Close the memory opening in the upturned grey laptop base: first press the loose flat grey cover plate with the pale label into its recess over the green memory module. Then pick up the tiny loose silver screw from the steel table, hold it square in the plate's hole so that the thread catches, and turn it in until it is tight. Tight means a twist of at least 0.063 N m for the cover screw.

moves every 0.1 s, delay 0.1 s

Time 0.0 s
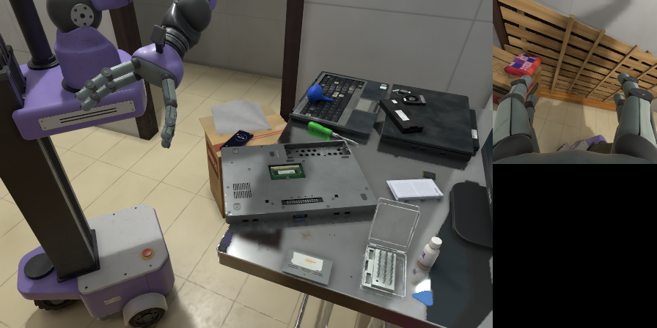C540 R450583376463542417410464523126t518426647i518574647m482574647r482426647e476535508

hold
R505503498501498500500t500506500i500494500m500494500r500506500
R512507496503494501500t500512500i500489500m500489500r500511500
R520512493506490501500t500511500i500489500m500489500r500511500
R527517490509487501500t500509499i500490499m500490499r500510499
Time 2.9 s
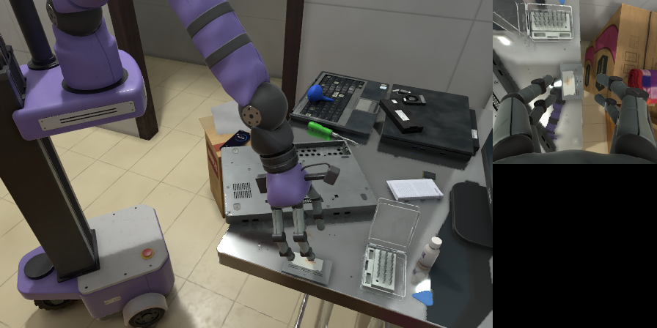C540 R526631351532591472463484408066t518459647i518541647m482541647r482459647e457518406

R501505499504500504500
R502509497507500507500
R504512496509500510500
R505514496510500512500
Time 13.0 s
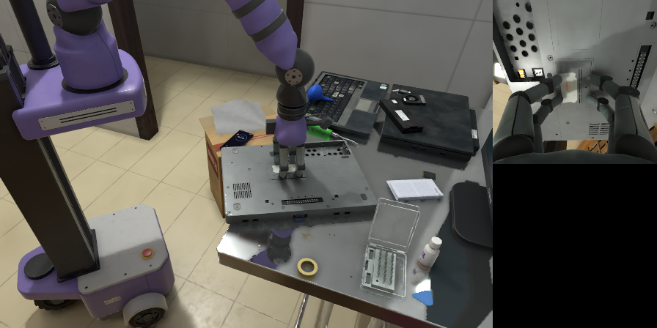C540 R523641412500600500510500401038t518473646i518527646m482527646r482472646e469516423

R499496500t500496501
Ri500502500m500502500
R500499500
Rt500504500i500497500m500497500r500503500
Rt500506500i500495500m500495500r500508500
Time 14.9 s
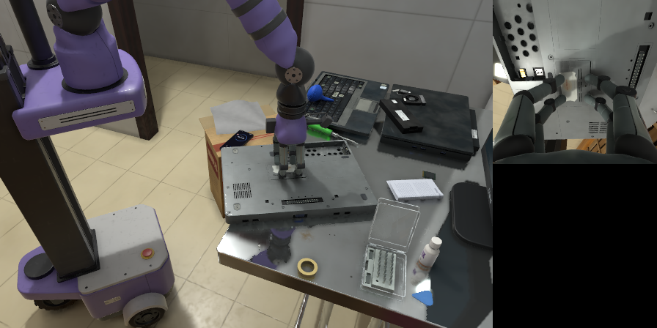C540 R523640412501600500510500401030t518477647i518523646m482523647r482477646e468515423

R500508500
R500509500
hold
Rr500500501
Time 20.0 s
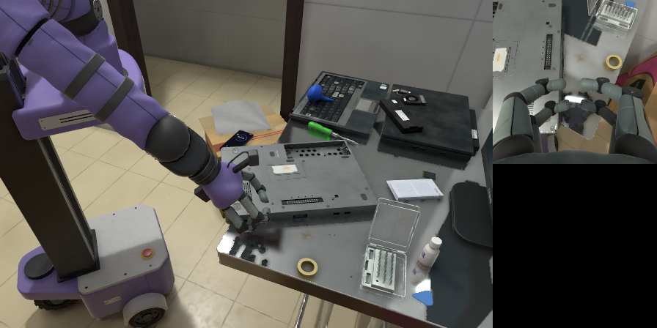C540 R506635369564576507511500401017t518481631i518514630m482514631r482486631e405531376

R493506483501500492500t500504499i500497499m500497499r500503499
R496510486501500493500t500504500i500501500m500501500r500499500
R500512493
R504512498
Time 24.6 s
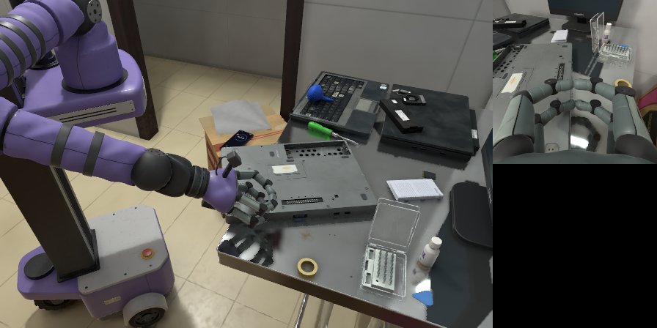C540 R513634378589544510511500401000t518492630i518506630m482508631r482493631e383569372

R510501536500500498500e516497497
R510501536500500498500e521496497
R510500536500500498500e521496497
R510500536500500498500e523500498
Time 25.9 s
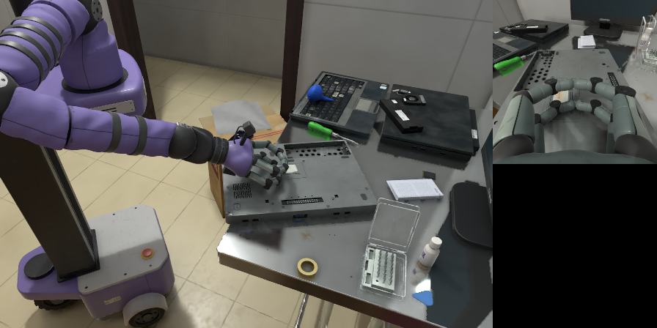C540 R521638408592539510511500401000t518492630i518506630m482508631r482493631e400570370

R503501500
R505501501
R506501500
R506501500
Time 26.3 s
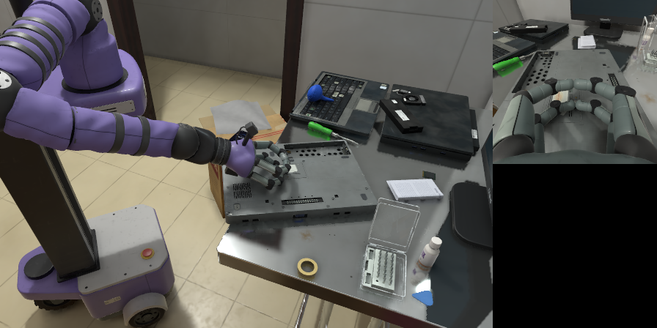C540 R523638408592539510511500401000t518492630i518506630m482508631r482493631e401571370

R507501500
R507501500
R506501500
R503501500
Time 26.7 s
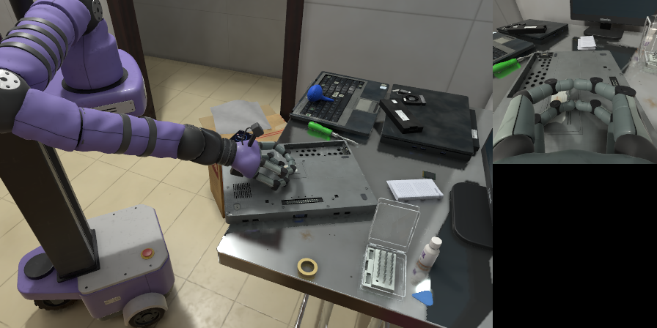C540 R525639408592539510511500401000t518492630i518506630m482508631r482493631e404571370

R501501500
R500501500
hold
hold
hold
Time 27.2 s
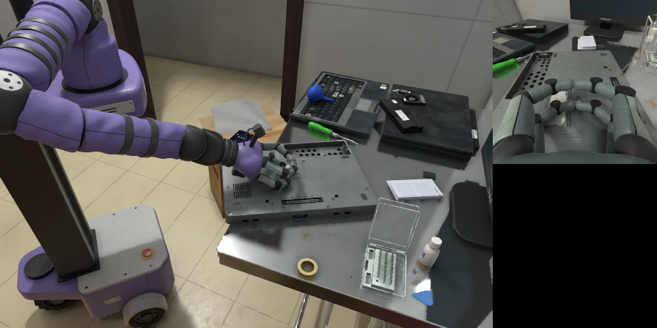C540 R526639408592539510511500401000t518492630i518506630m482508631r482493631e405572370

R500501500500500501500
R500501501
hold
R500501500
hold
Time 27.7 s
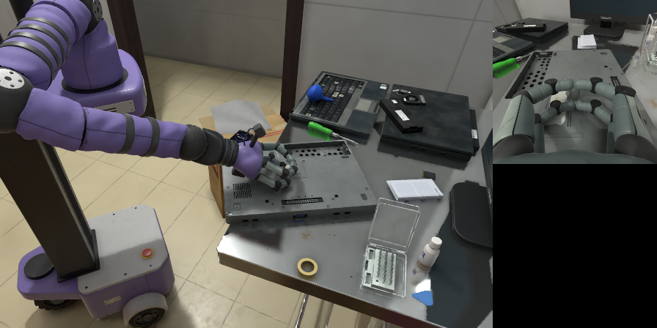C540 R526639408591539510511500401000t518492630i518506630m482508631r482493631e405571370

R499501500
hold
R499501500
hold
hold
R499501500
hold
hold
R500500500
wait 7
Rr500503498
Rt500499500i500501500m500499499r500501499
Rt500496501i500506501m500503500r500496500
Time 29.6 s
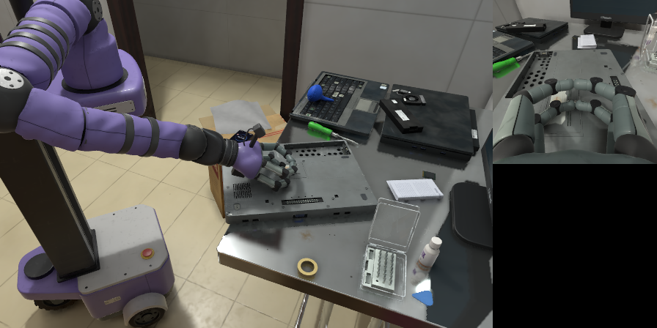C540 R526639408591540510511500401000t518492630i518506630m482508631r482493631e405571370

Rt500494501i500508501m500506500r500493500
Rr500493500
Rm500505500r500494500
Rm500504501r500496500
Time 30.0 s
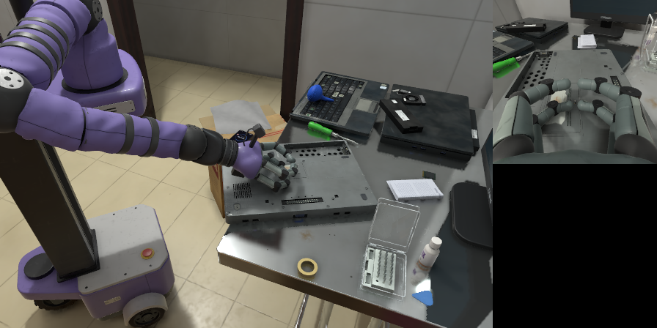C540 R526639408591540510511500401010t518487631i518513631m482512630r482488630e405571370

hold
Rr500498501
hold
hold
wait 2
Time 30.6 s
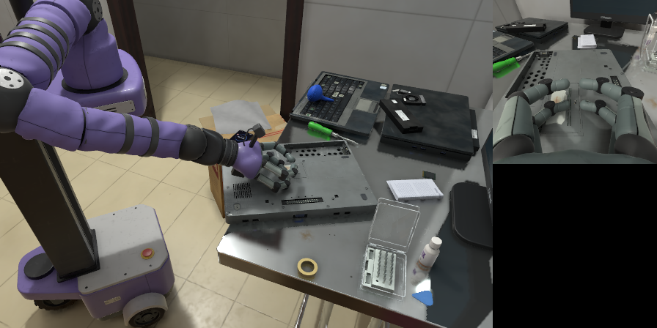C540 R526639408591540510511500401012t518486631i518514631m482515631r482485631e405571370

Rm500500501r500500501
R500499500500500502500
R500497500499500504500r500501500
R502497501499500511500m500499500
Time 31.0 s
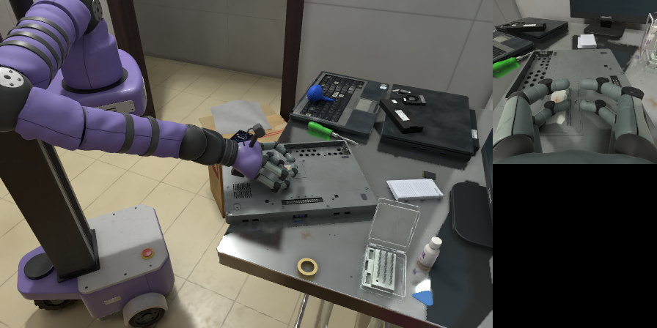C540 R526639408591541510511500401012t518486631i518514631m482515631r482484631e406569370

R504498501498500521500m500499499e551425513
R506499501497500527500e568408530
R506500501497500529500
R506500500497500529500r500501500
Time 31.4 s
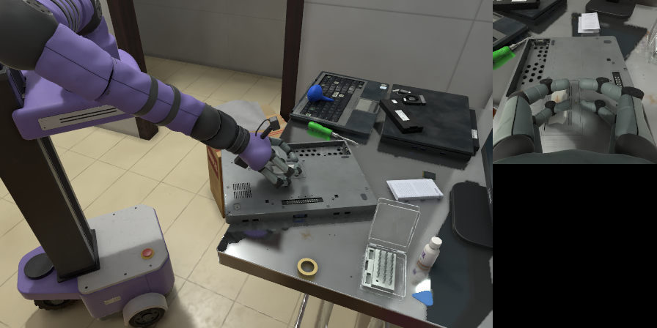C540 R527640408577564509512500401012t518486631i518514631m482514631r482485631e425542376

R505499500497501527500
R505498500497501524500
R506499500497500523500
R506501500497500526500e554492575
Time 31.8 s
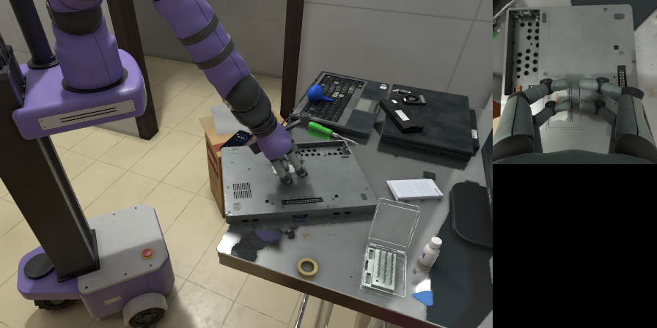C540 R528641408547588506511501401012t518486631i518514631m482514631r482486631e454515405

R505502500497500529500
R501504498496500526500
R500506499496500519500
R499507499497500512500
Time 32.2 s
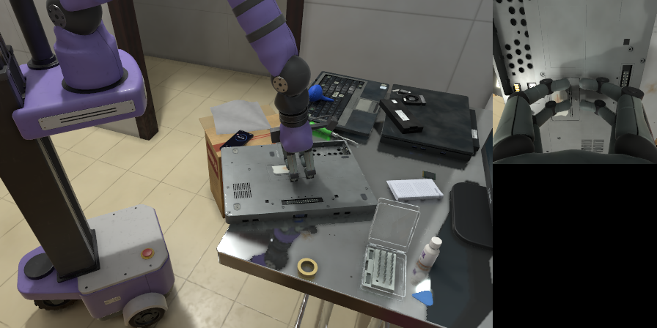C540 R529641408511599502511501401012t518486631i518514631m482514631r482486631e474516432

R499506499499500505500
R499505500
R499504500
R500503500
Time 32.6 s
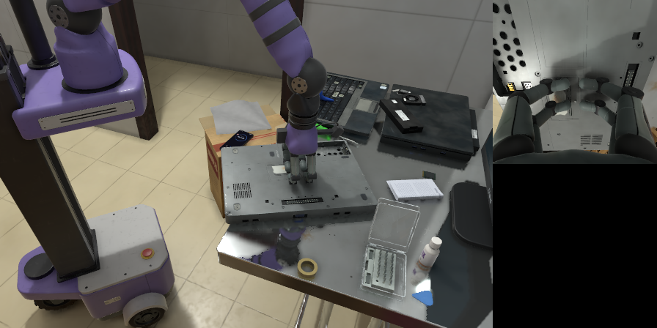C540 R529644408501600500511500401012t518486631i518514631m482514631r482486631e478521436

hold
hold
R500500500
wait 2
R500500500t500503500i500496500m500497500r500504500
Rt500505500i500495500m500495500r500505500
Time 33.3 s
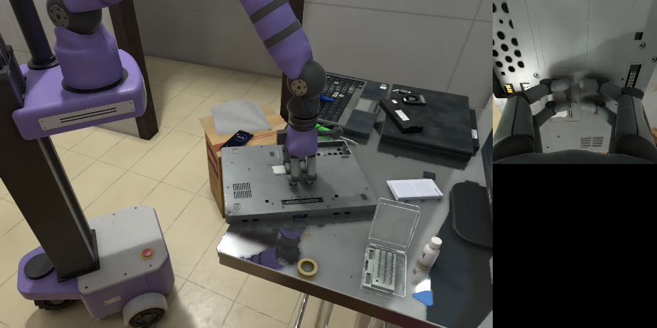C540 R529645408501600500511500401012t518486631i518514631m482514631r482486631e478522435

Rt500505500i500495500r500505500
Rt500504500i500495500m500495500r500505500
Rt500504500i500495500m500495500r500505500
Rt500504500i500495500m500495500r500505500
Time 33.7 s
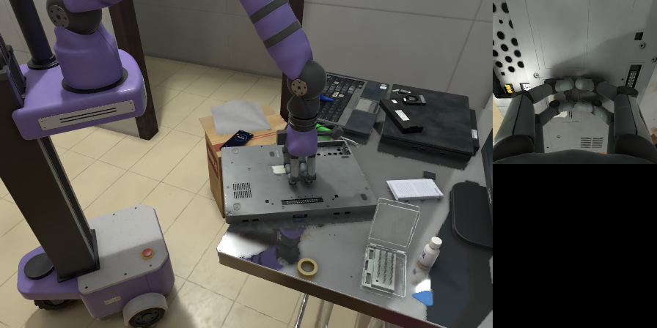C540 R529645408501600500511500401000t518492631i518508631m482509631r482492631e478522435

Rt500500499i500499499m500499499r500502499
Rt500500498i500497497m500497497r500503497
Rm500497497
hold
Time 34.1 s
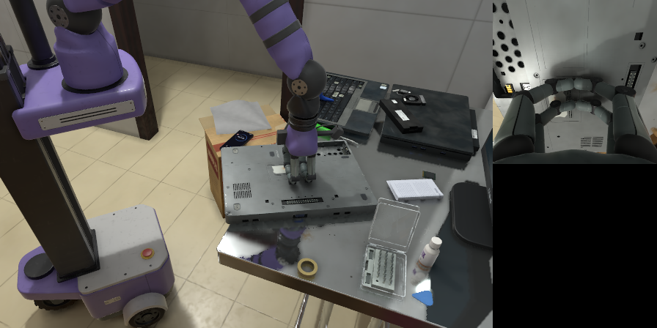C540 R529645408501600500511500401000t518492630i518506630m482509631r482493631e478522435

Ri500498499
hold
hold
R500497500500500499500
R499495500501500497500
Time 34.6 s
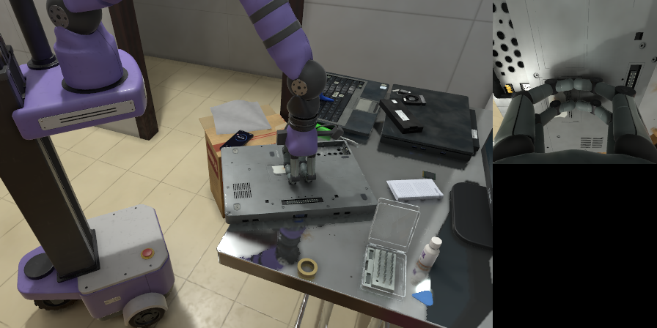C540 R529645408501600500511500401000t518492630i518506630m482508631r482493631e478522435

R498493500501500491500
R497492499502500485500
R495493499503500479500
R493495499503500475500
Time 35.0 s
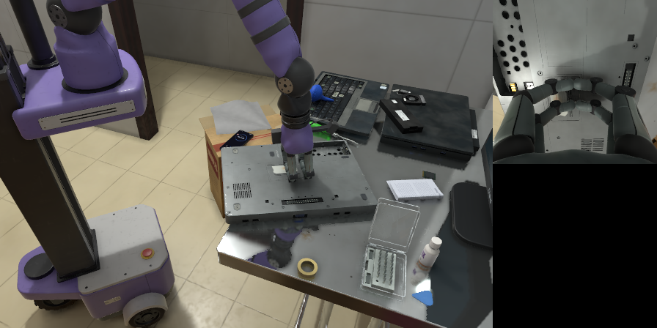C540 R529642408514599502511500401000t518492630i518506630m482508630r482493631e473516431

R491496499503500474500
R492496499502500476500
R493496499502500475500e438530427
R492496500503500472500
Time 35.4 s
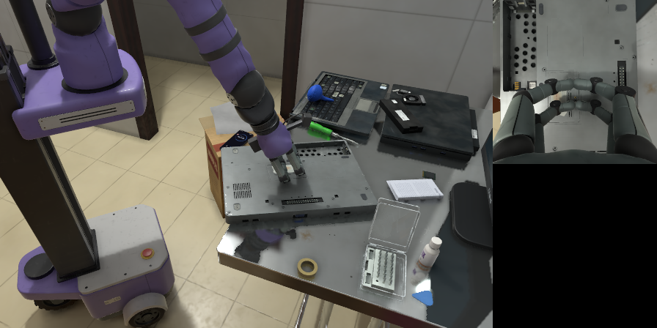C540 R526640408548588505511500401000t518492630i518506630m482508630r482493630e452515404

R492495499504500470500
R492495498504500469500
R492496499504499471500
R493499499503500476500
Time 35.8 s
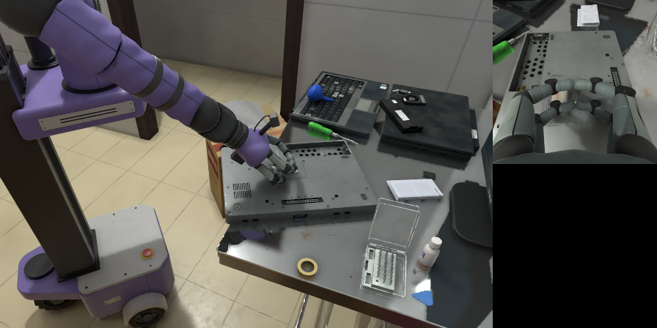C540 R524638408579561508511500401000t518492630i518506630m482508630r482493630e422541375

R496502500502500482500
R498504500501500488500
R499503500501500493500
hold
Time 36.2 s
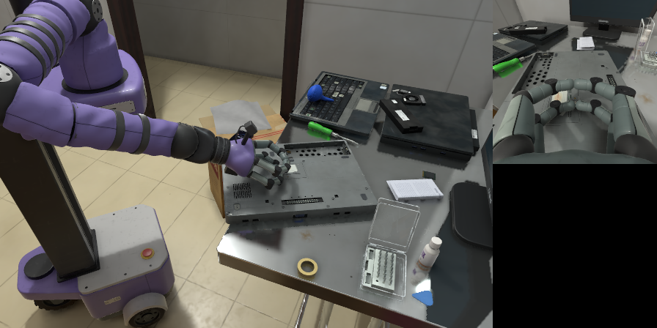C540 R522637407593537510510500401000t518492630i518506630m482508630r482493630e401570370

hold
hold
R501501500
R503501501
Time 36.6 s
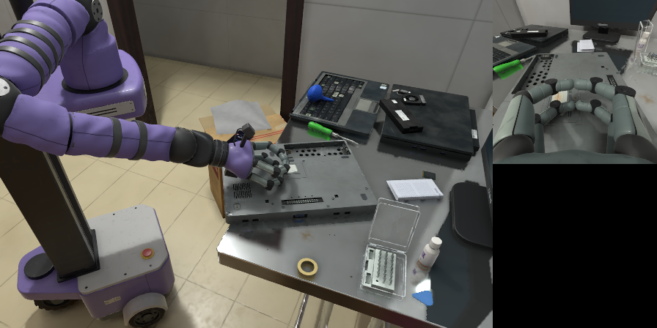C540 R522638407593534510511500401000t518492630i518506630m482508630r482493630e399573370

R506501501
R507501501500499500500
R507501501
R506501501
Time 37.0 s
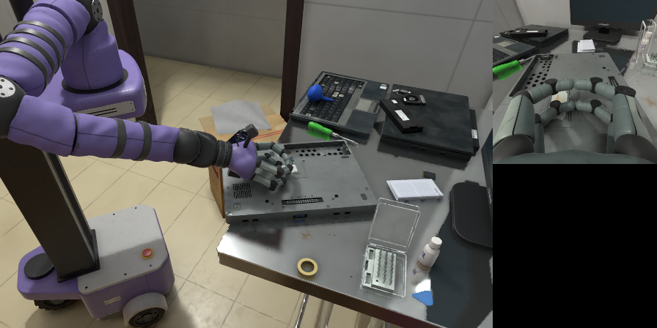C540 R524638408593534511511500401000t518492630i518506630m482508630r482493630e401574370

R504501501
R502501500
R501501500
hold
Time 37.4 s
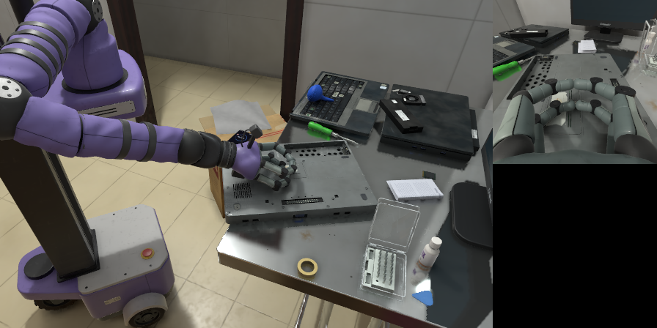C540 R526639408593534511511500401000t518492630i518506630m482508630r482493630e403575370

hold
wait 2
R499499500
hold
hold
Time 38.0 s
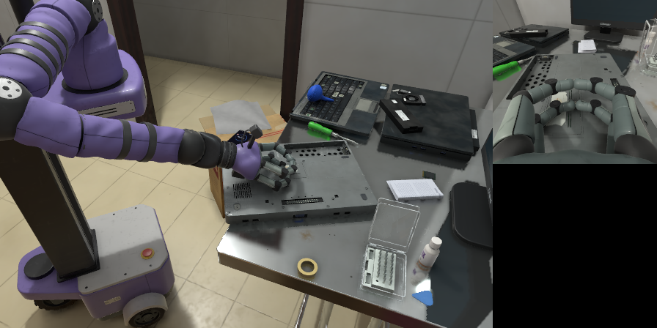C540 R526639408593534511511500401000t518492630i518506630m482508630r482493630e403575370

hold
R500500500500501499500
R500501500
hold
R500501499
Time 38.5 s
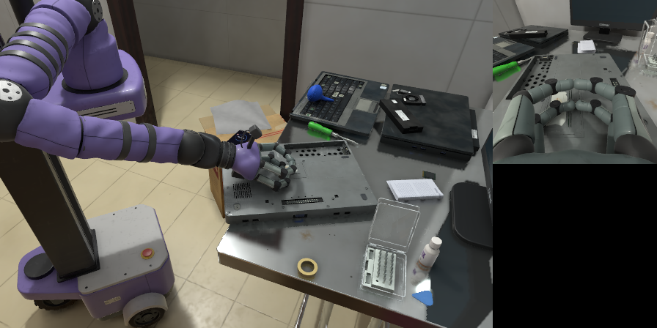C540 R526639408594533510511500401000t518492630i518506630m482508630r482493630e403576370

hold
R500501500
hold
R499501500
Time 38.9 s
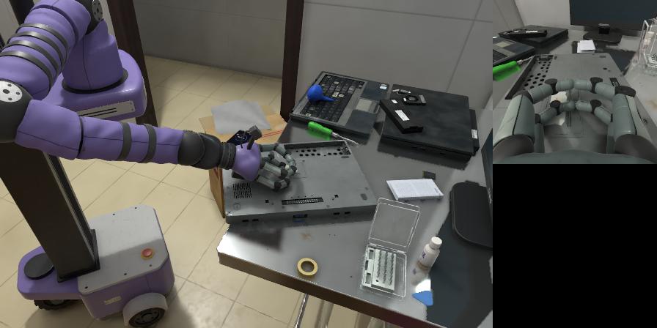C540 R526639408594533510511500401000t518492630i518506630m482508630r482493630e403576370

hold
R499501500
hold
hold
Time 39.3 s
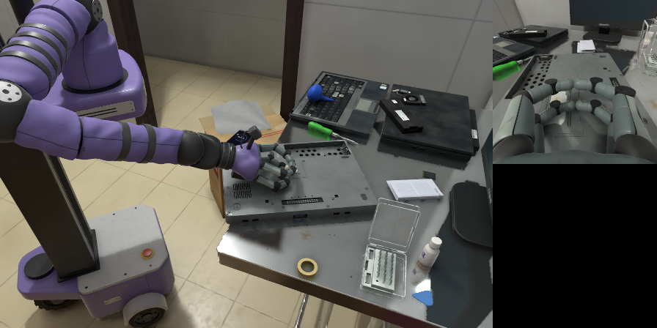C540 R526639408594533510511500401000t518492630i518506630m482508630r482493630e402576370

hold
R500500500
R500499500
R501498500
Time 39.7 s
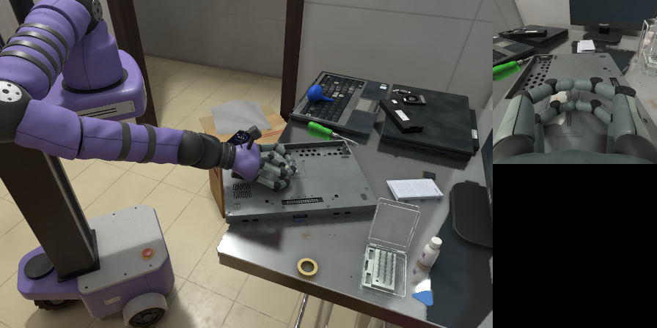C540 R526639408594534510511500401000t518492630i518506630m482508630r482493630e402576370

R502498500
hold
hold
hold
R501500501
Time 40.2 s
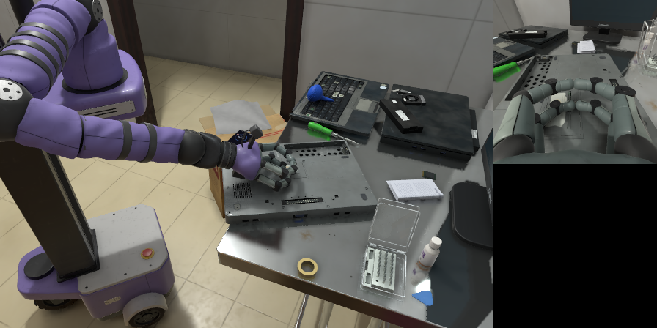C540 R526639408594534510511500401000t518492630i518506630m482508630r482493630e403575370

R501501501500499501500
hold
hold
hold
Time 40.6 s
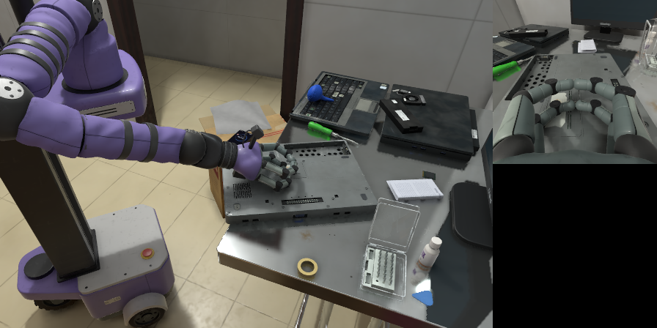C540 R526639408593534511511500401000t518492630i518506630m482508630r482493630e404575370

hold
Rt500499500i500501500m500499499r500501499
Rt500496501i500505501m500503500r500497500
Rt500494501i500508501m500505500r500494500
Rm500506500r500493500
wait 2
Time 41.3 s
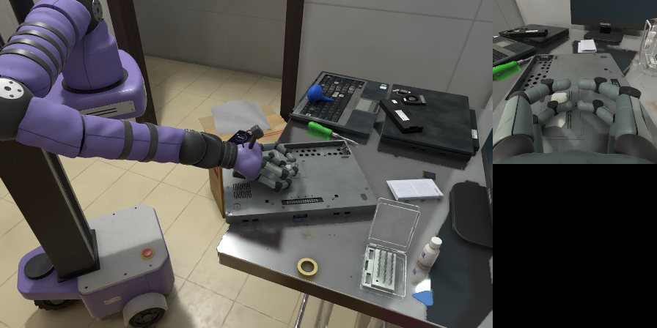C540 R526639408593534511511500401009t518487631i518512631m482512630r482488630e404575370

hold
hold
hold
R501498500500500506500
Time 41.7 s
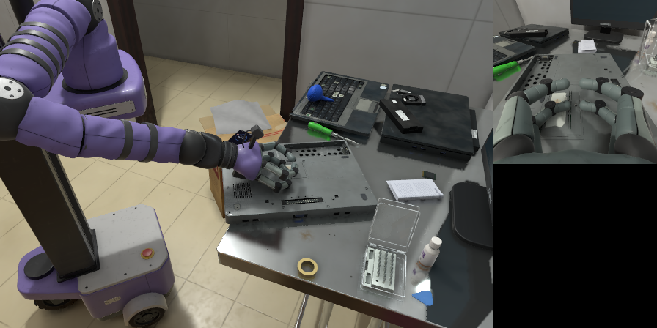C540 R526639408593534511511500401012t518486631i518514631m482514630r482486630e404575370

R502495500498500512500
R503495502491495519500e545427508
R503496503486488524500e555412521
R504496504482483526500e566408539
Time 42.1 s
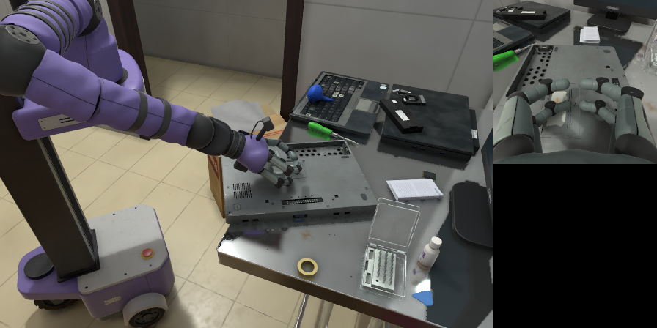C540 R527638409583554512518494402012t518486631i518514631m482515630r482486630e415556371

R504497504478481527500e572413558
R503497504477478525500e571427571
R502497504478475523500
R500498503479472521500
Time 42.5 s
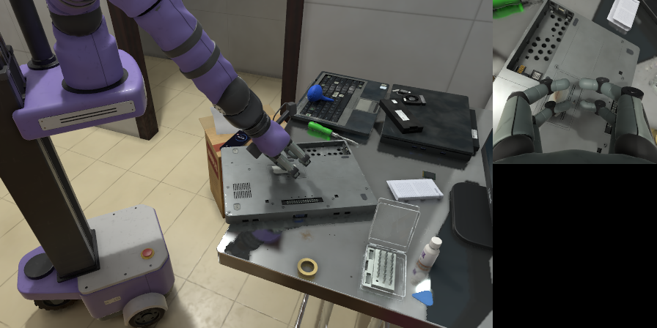C540 R527638410554584510552477418012t518486631i518514631m482515630r482486630e443520393

R498499503482466516500
R495501502485459513500e519497523
R493504501487456512500e515503514
R493504502487456512500e513504511
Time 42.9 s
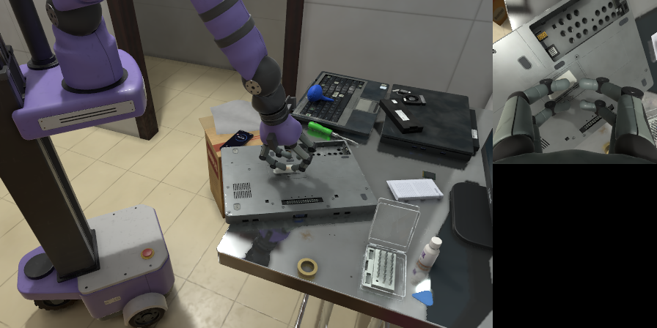C540 R525638412528595509591476465012t518486631i518514631m482515630r482486630e458511413

R493503501487456511500e512504510
R493502499488456510500
R494502498491456507500
R494502497494455504500
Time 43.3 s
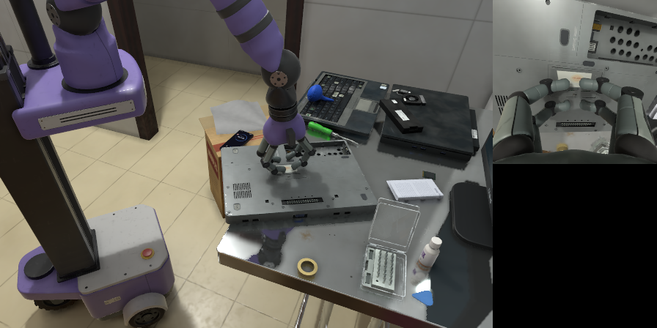C540 R522640412509600503593490534012t518486631i518514631m482515630r482486630e463513417

R494503495496454503500
R495503495497453502500
R496503494498453502500
R497503494498454502500
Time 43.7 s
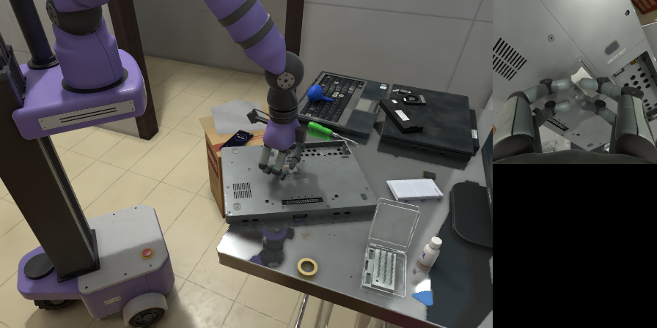C540 R519641409504600501549497587012t518486631i518514631m482515630r482486630e462516412

R498503494498456502500
R499503494499462502500
R500503496500479501500
R500504499
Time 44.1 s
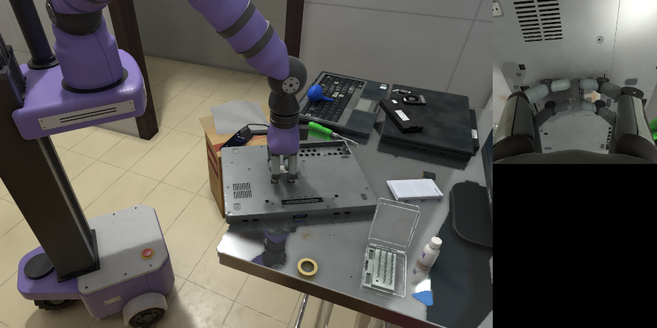C540 R519642407500600500491500600012t518486631i518514631m482515630r482486630e459521406

R500504501
R500504500
R500503500
hold
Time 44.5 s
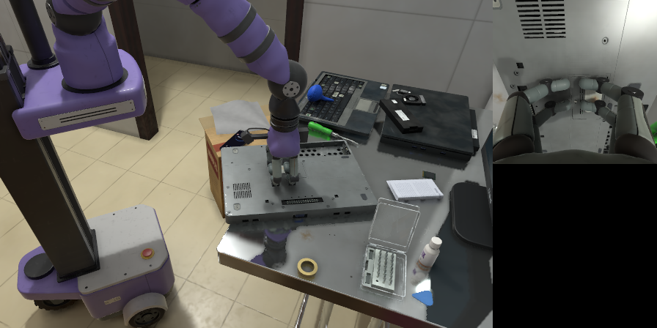C540 R519644407500600501489500599012t518486631i518514631m482515630r482486630e460523405

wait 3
R500500500
R500501500
hold
hold
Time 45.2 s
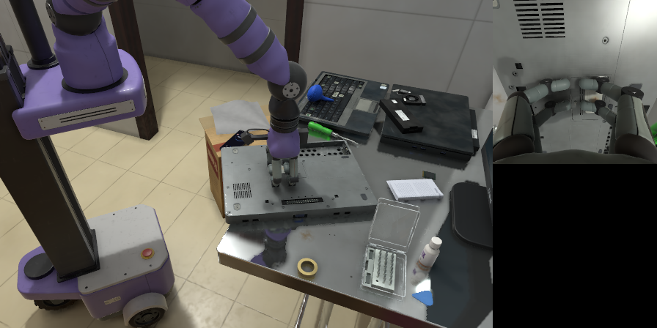C540 R519645407500600500489500599012t518486631i518514631m482515630r482486630e460523405

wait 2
R499499500t500504500i500497500m500498501r500502501
Rt500506500i500495500m500496501r500504501
Ri500495499m500495500r500505500
Rt500504500i500494500m500495500r500505500
Rt500503500i500495500m500495500r500506500
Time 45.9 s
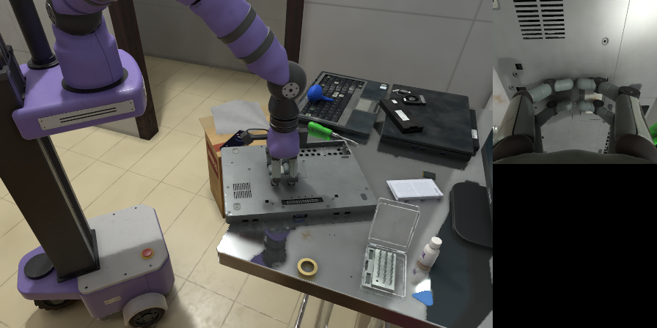C540 R519645407500600500489500599003t518491631i518510631m482511631r482489631e460523405

Rt500504500i500495500m500495500r500505500
Rt500500499i500498499m500498499r500502499
Rt500501498i500496497m500496497r500503497
hold
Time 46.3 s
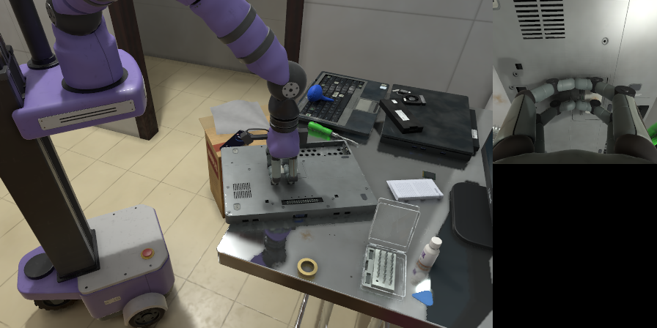C540 R519645407500600500489500599000t518494631i518507632m482508632r482493632e460523405

hold
Rm500497498
hold
R500498500
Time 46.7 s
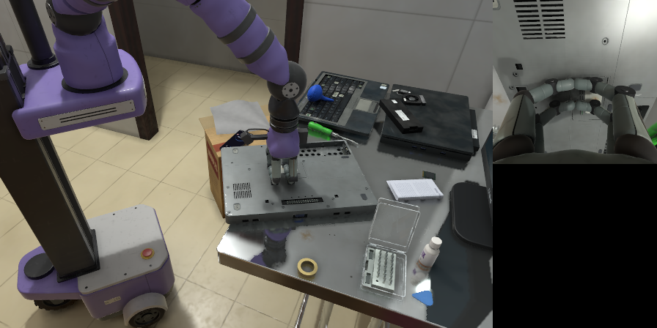C540 R519645407500600500489500599000t518493630i518506630m482508631r482492631e460523405

R500496500500501500500
R499495501500507500500
R498494502500515499500
R496494504501527499500
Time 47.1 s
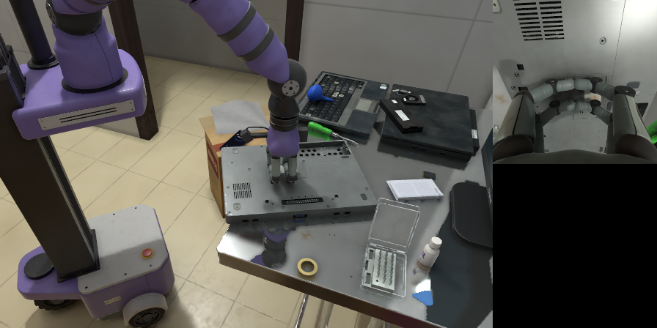C540 R518643407500600500494500600000t518493630i518506630m482508631r482492631e460522405

R495496506501537498500e500489510
R496497506501541498500e501488512
R497496505502542498500e503488515
R498496505502543498500e504488517
